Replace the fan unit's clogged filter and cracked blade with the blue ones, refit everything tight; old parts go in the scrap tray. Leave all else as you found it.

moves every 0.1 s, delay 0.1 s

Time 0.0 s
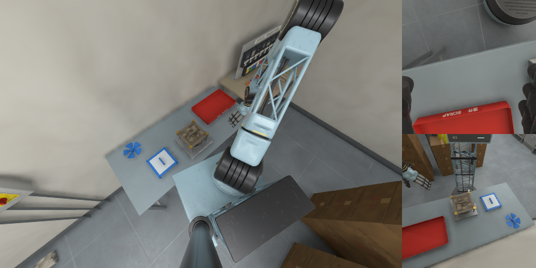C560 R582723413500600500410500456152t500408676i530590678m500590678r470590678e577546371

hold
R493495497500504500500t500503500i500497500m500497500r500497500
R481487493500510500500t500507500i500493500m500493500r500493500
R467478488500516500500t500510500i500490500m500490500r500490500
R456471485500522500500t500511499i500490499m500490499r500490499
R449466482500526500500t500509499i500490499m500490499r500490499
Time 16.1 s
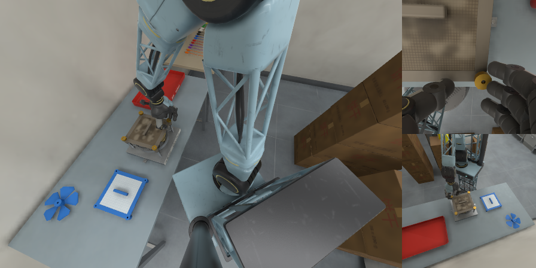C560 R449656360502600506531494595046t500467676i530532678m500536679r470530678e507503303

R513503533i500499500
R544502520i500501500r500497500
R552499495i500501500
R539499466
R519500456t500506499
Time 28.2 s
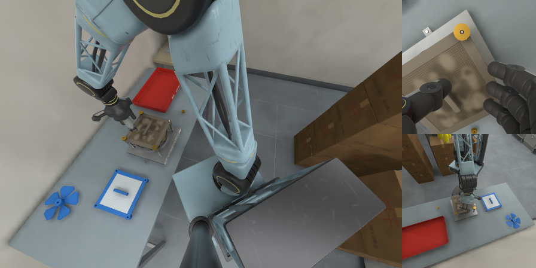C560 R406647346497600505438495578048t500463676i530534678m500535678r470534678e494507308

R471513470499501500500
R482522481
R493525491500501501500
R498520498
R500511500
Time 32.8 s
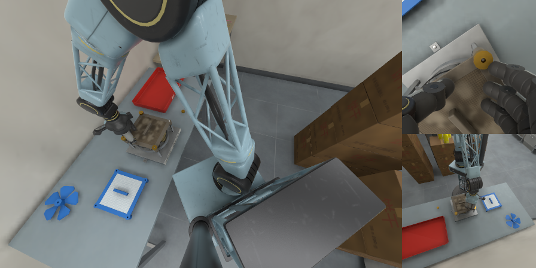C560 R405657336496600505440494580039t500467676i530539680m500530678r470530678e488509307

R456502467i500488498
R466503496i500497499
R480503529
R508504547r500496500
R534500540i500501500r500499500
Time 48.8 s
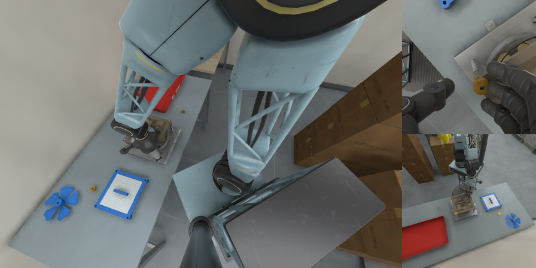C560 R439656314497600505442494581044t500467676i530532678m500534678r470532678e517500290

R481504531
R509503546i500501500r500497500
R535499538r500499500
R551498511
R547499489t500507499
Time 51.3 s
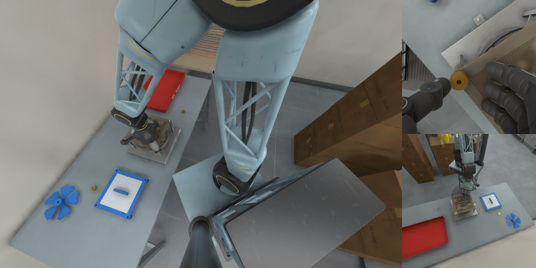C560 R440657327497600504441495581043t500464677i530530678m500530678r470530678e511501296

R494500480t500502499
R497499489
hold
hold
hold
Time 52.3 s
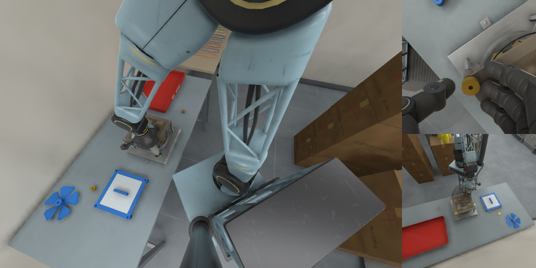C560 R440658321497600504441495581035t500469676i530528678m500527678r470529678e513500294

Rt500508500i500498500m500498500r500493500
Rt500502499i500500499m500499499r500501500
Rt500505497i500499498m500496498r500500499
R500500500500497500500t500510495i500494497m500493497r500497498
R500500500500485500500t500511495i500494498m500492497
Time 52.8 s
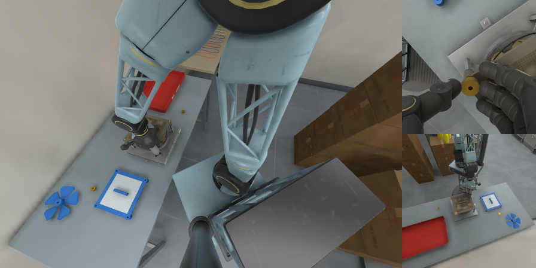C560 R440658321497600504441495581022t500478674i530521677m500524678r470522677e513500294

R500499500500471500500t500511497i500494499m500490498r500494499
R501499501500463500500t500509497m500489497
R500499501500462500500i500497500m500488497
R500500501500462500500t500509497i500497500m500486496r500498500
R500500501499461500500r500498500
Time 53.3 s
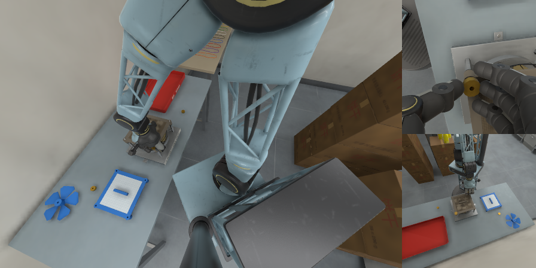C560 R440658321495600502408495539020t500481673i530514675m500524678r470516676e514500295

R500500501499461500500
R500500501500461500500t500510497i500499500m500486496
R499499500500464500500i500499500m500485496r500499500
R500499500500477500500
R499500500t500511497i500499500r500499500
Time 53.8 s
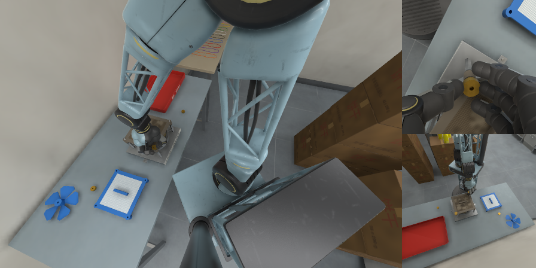C560 R440658321495600499403495475020t500481674i530512675m500524679r470514676e514501296

hold
hold
R500500500t500512496i500498500m500484495r500498500
R501498500
R502495501
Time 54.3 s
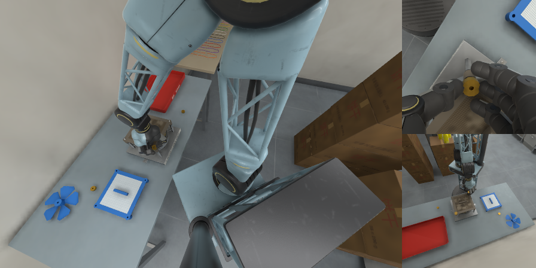C560 R440658321495600499404495472019t500481675i530511675m500524679r470513676e514501297

R502484504500501500500
R503474511500503500500t500512496i500499500m500482495r500499500
R507474528500506500500
R512483547500508500500i500499500m500480494
R514492561500509500500
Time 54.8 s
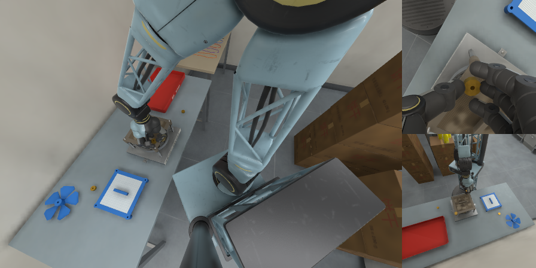C560 R442648329495600499403495477019t500483675i530509675m500525680r470511676e520499292

R516498566500510500500t500510497m500482495
R516500567500510500500t500508497i500501500r500501500
R516501568500510500500t500507498i500501501m500484495
R516501567501510499500t500506498i500502501m500485495r500502501
R517500567501510499500t500504498i500503501r500502501e488508529
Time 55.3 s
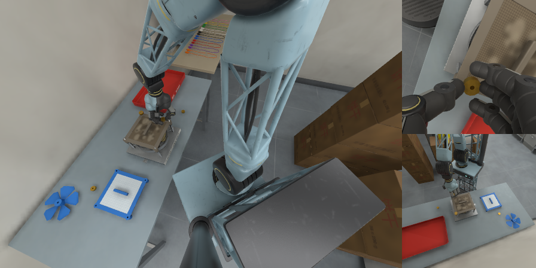C560 R450647362494600499400494494020t500482675i530510676m500525680r470512676e517501302

R516500568501510500500t500504499m500486496r500503501
R516501568501510500500t500503499i500502501m500487496
R516501568501510500500t500506498m500486495
R516501567501510500500t500507497r500499500
R516505567501510499500t500508497m500487496r500499500
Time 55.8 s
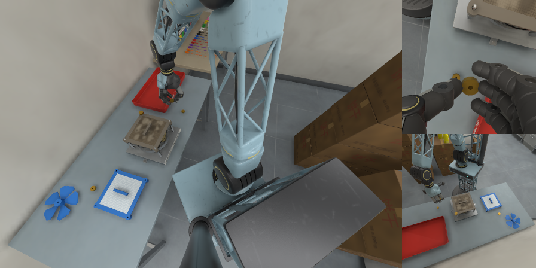C560 R458647397494600500401494512020t500479676i530513677m500523679r470515677e512505319

R515511565501510499500i500499499
R513526558501510500500t500509497m500487496
R511541549501510500500
R509555535501510500500i500499500
R505562524501510500500m500486495
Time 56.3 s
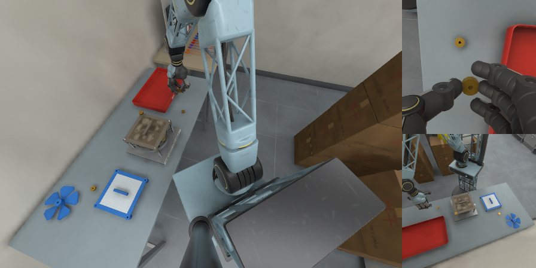C560 R465659426495600500404495529020t500479676i530511676m500523679r470514677e506516341

R502563512502509500500
R501560506502509500500t500509497
R500552501501507500500
R499543499501506501500
R498532498
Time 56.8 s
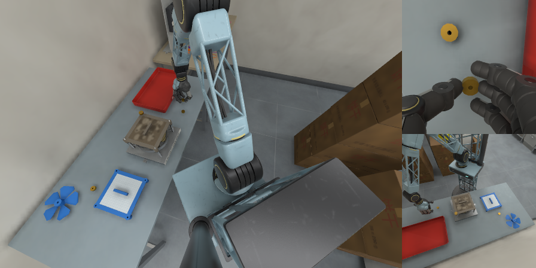C560 R467688431496600501410496543020t500479676i530511676m500523679r470514677e499530359

R499522498t500508497i500501500
R500511499m500487496
R500504500500500500500
Rt500511496i500499499r500499499
Rt500512496i500498499m500486496r500498499
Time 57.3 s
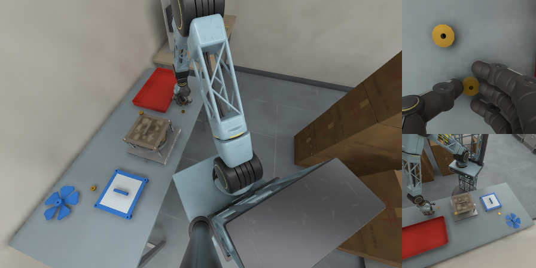C560 R466695431495600502411495545020t500480675i530512676m500523680r470514677e496535364

Rt500513495i500497499m500485495r500497499
R499502500t500507498i500499500m500492498r500499500
R499500500t500499500i500501501m500499500r500501501
R499499500i500503501m500501500r500503501
Rt500498500
Ri500503500m500500499r500503500
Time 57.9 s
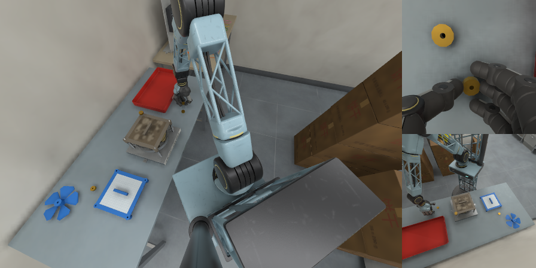C560 R466695431495600502411495545022t500480675i530511676m500525680r470513677e497535364

Rt500498500m500500499r500503500
Rt500495500i500506500m500504499r500506500
Rt500489500i500513501m500507499r500511501
Rt500487500i500516501m500508499r500514501
Rt500487500i500516501m500508499r500514501
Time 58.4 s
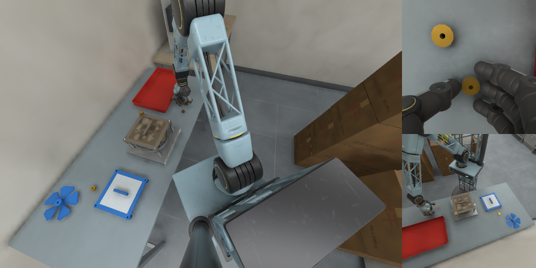C560 R466695431495600502411495545030t500475675i530518676m500528679r470520677e497535364

Rt500489500i500511501m500504499r500510500
Rt500491500r500506500
R500499499
R500489499500501500500
R500475500500502500500t500501500i500501500e500487485
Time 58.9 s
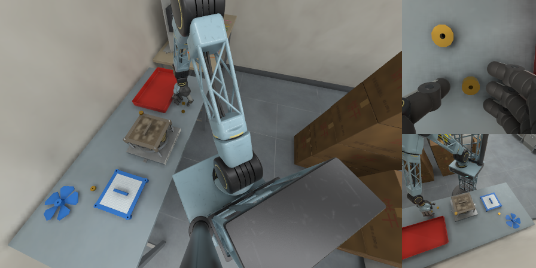C560 R466695431495600502411495545052t500460675i530534678m500535678r470534678e497535364

R500459500500505500500t500504500
R499449499500509500500
R497441497500511500500
R493437494500512500500
R486438488500513499500
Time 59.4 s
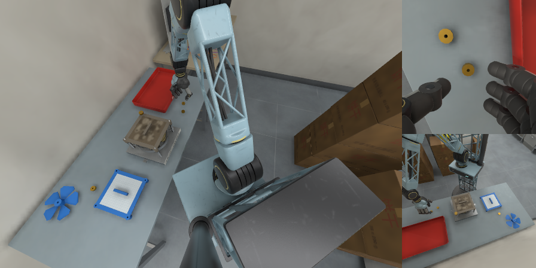C560 R466674430495600503416494554049t500462675i530534678m500535678r470534678e498524351

R478442481499513499500
R469454472499512499500
R461467465499512500500
R455482459500512500500
R451492457500513500500
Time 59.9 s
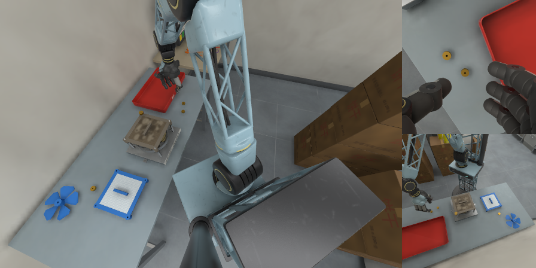C560 R453648419496600504430495571049t500463675i530534678m500535678r470534678e498513332

R450499456500513500500
R451501456499512500500
R451500455499512500500
R451500456499512500500
R453501458500512500500
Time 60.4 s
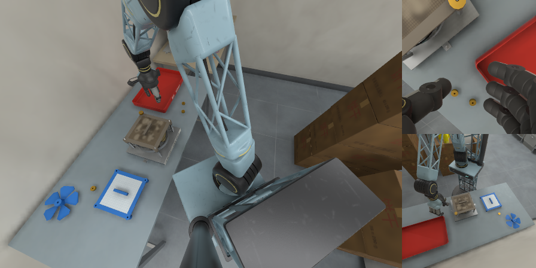C560 R429646397497600505448495585049t500463675i530534678m500535678r470534678e491511320

R457503461500511500500
R467511470500509500500
R479521480500507501500
R490525491
R497522497
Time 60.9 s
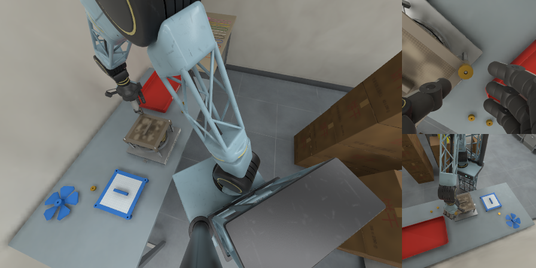C560 R410651380499600505464495593049t500463675i530534678m500535678r470534678e481514315

R500514500499500500500
hold
hold
hold
hold
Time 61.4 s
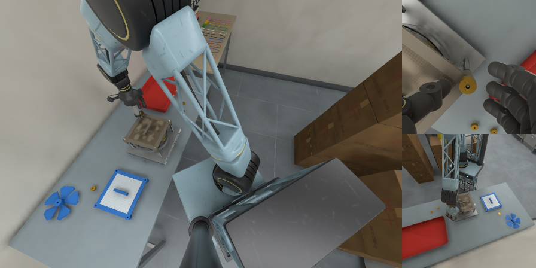C560 R409657379498600504465495594049t500463675i530534678m500535678r470534678e478516316

R520500506t500502500i500497500m500498500r500498500e508495497
R537500509t500504500i500496500m500496500r500496500
R538499500m500496500
R521499485t500504500m500498500r500499500
R489500476501500500500t500500501
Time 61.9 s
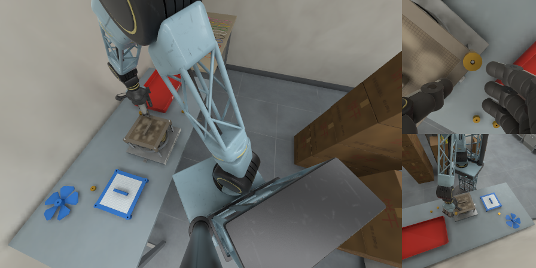C560 R419657380498600504465495594043t500465675i530531678m500532678r470531678e483513315

R463500477t500501500m500499500r500499500
R446502477t500505499i500491499m500497500r500497500
R447504483i500492499
R467504507t500506498i500495499m500493499
R491503534t500498501i500501500m500499500r500496500
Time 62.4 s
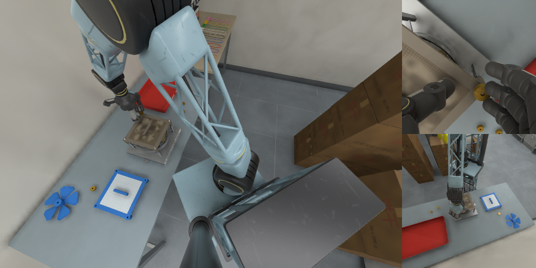C560 R405656372498600507466493594038t500469675i530530678m500531678r470534678e477515311

R523503544m500501500
R545500529
R553499498
R544500478t500505499
R507500468
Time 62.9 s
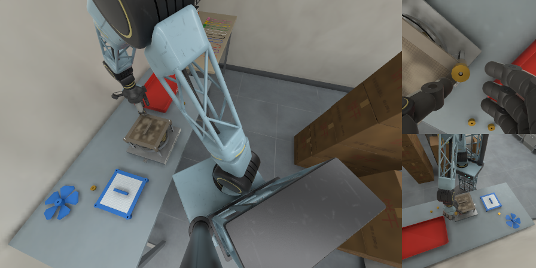C560 R415657383498600505465495594041t500465676i530530678m500530678r470530678e481515317

R470499472
R447502477
R446504482i500493500
R466504506i500498500m500494500
R490504534m500498500
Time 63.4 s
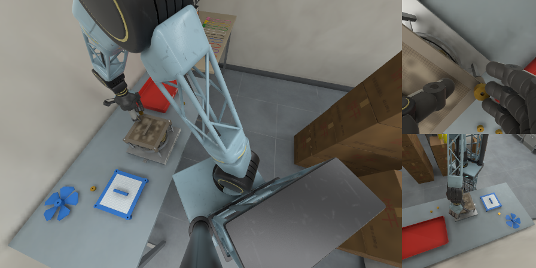C560 R405656371498600506466493594042t500467676i530531678m500532678r470535679e478515312

R523503544r500497500
R545499529r500499500
R552497497
R542499477t500506499
R506500468t500502500
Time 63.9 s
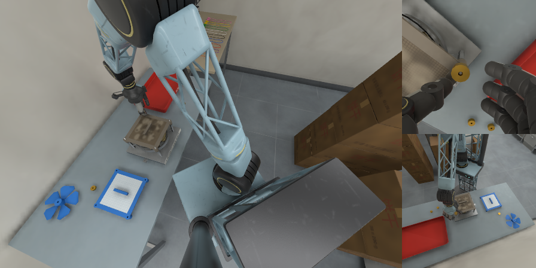C560 R415657383498600505465494594041t500465676i530530678m500530678r470530678e481515317

R469500472
R447502476
R447503482i500491499
R467504506i500497500
R490504534i500499500e485513518
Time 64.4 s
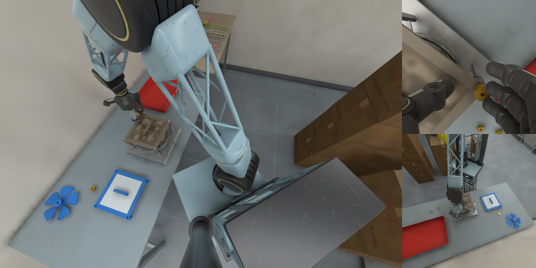C560 R405656372498600507466493594042t500467676i530531678m500532678r470535678e478515312

R522504543i500501500r500497500
R544500528r500499500
R552498497
R543498477t500506499
R506499467t500502499
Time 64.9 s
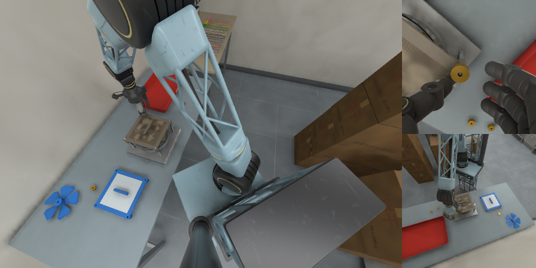C560 R415657383498600505465494594042t500465676i530530678m500530678r470530678e481515317

R469499472
R447502476i500491498
R447503481i500489498
R466504506i500497500
R490504533m500497500
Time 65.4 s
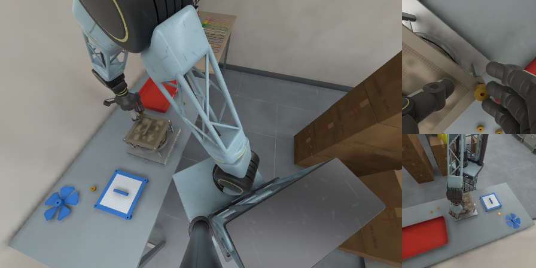C560 R405656372498600506466493594042t500467676i530531678m500533678r470535678e477515312

R523504543m500499500
R545499528i500501500
R551498497
R542499477t500506499
R506500467t500502500
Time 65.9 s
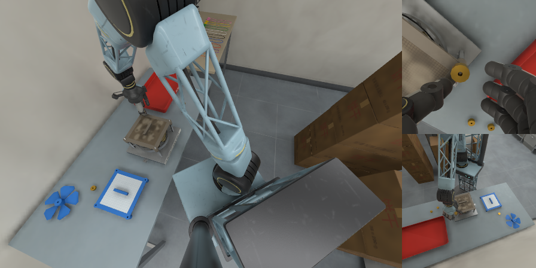C560 R415657383498600505465494594042t500465676i530530678m500530678r470530678e481515317

R469499472
R446501476i500490498
R447502481i500487498
R466503505i500496500m500492500
R489504532i500499500m500496500
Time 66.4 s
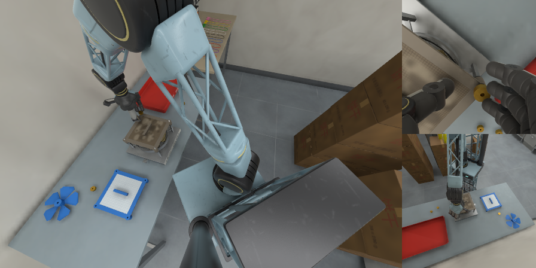C560 R405656372498600507466493594043t500467676i530531678m500533678r470535678e478515312

R522504542i500502500m500499500
R545500529
R551498499i500501500
R542499479t500506499
R505500468t500502500
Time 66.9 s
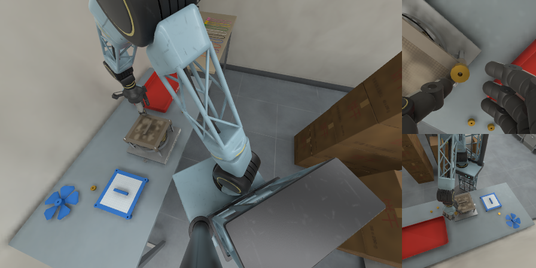C560 R415657383498600505465494594042t500465676i530531678m500530678r470530678e481515318

R469499473t500501500
R446501477i500491499e471512492
R447501481i500489498
R467501504i500497500m500491499
R492502531m500497500
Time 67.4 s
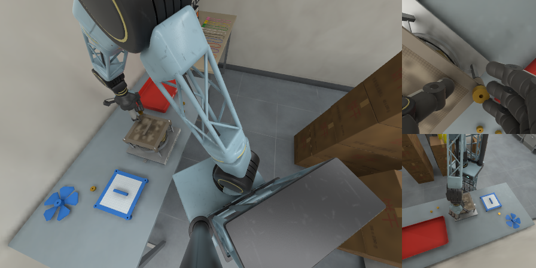C560 R405656372498600506466494594043t500467676i530531678m500533678r470538679e477515312

R525501542i500501500m500499500r500494499
R540500528r500499500
R525498501
R500500485t500506499
R488501481t500502500
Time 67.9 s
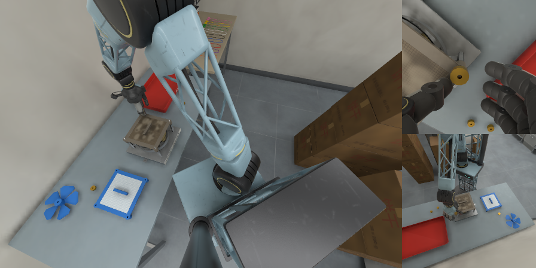C560 R412656383498600505465494594042t500465676i530530678m500530678r470530678e479516318

Rt500501500
hold
hold
hold
hold
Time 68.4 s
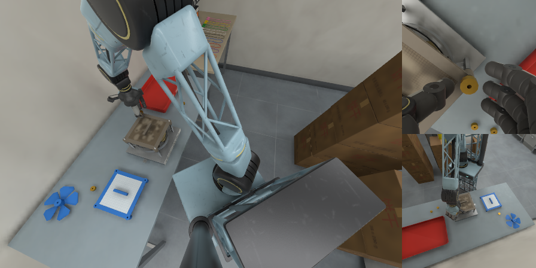C560 R409657378498600505465494593040t500467676i530530678m500530678r470530678e479515316

R501501499t500502500i500499500m500498500r500498500
R501503498t500506500i500495500m500494500r500494500
Rt500509500i500492500m500491500r500491500
Rt500511500i500489500m500489500r500489500
R500500500t500506500i500490500m500494500r500494500
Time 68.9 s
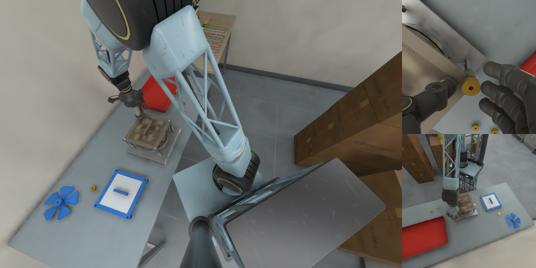C560 R409657378498600505465494593031t500472676i530527678m500526678r470526678e479515316

Rt500506500i500495500m500500499r500494500
Rt500501500i500501500m500497499r500499500
R500500500500497500500t500507498i500499499m500493498r500497499
R501500500500482500500t500512495i500496498m500489497r500494497
R501500500500465500500t500516493i500493497m500487496r500492497
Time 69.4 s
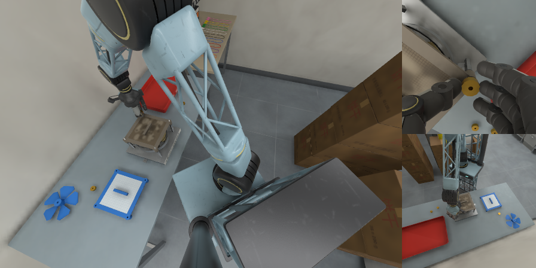C560 R409657378498600505464494593022t500478676i530519678m500524679r470518678e479515316

R501500501500456500500r500494498
R501500501500454500500t500513495i500496499m500485496r500496499
R500500501500454500500m500484495
R500499501499454500500
R500500501499454500500i500499500
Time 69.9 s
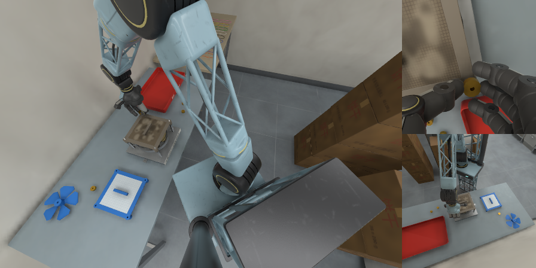C560 R410657378495600503412494547020t500482675i530512675m500525679r470510675e484515322

R499500501500464500500
R499500500500481500500
hold
hold
R500498500
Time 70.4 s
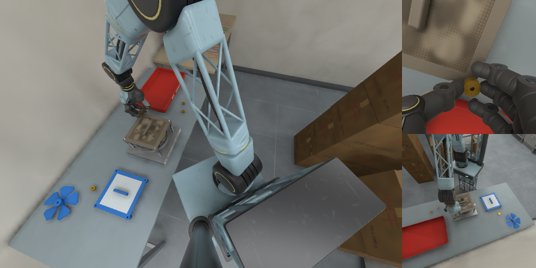C560 R410657379495600500400495499020t500482675i530511675m500525679r470510675e487516328

R502494501
R505483502500503500500
R510473505500506500500m500482495r500499500
R527474513500511500500
R545483522500515500500
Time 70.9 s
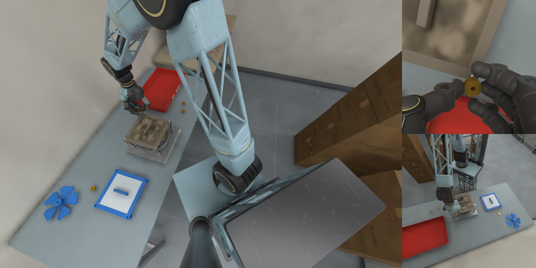C560 R412651380495600500400495503019t500483674i530511675m500525679r470510675e491513325

R558495529500518500500
R561505530500519500500t500511496i500499500m500481493
R556522528500519500500
R548539524499519500500
R536554518500519499500
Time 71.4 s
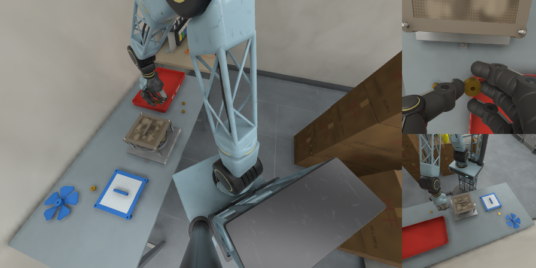C560 R438651393494600502405494532019t500482675i530511675m500525680r470509675e501509324

R525562512500519499500e477518529
R514564506501518499500
R507561503501517500500
R502553501501514500500t500510496
R500543500501511500500
